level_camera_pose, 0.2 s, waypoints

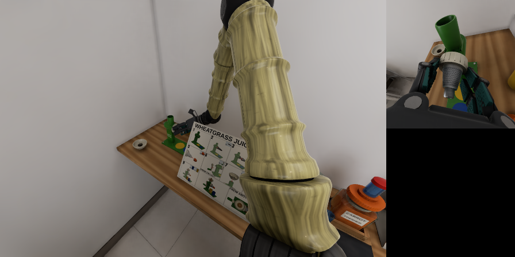R -85 505 716, -82 55 18, 50 53 68, 57. Base. Head -39 34. Camera 636, 0 56 83, 100 0 0
R479626429418555518550553568057 B500500500 E500500

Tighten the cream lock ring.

R478626429410543507540574555048
